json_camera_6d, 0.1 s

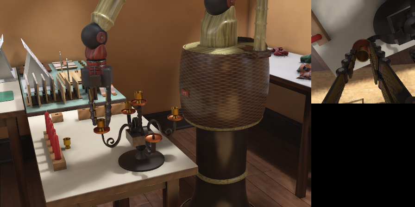R -184 53 1213, 3 95 32, 100 -2 -3, 30. Base. Camera 1378, -3 -95 -32
{"arm": {"position": [-0.184, 0.053, 1.213], "rotation": [0.023, -0.322, 0.946, 0.999, -0.017, -0.030], "gripper": 0.030}, "base": [0.000, 0.000, 0.000]}

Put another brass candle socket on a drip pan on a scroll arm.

{"arm": {"position": [-0.184, 0.052, 1.213], "rotation": [0.023, -0.321, 0.947, 0.999, -0.017, -0.030], "gripper": 0.039}, "base": [0.000, 0.000, 0.000]}
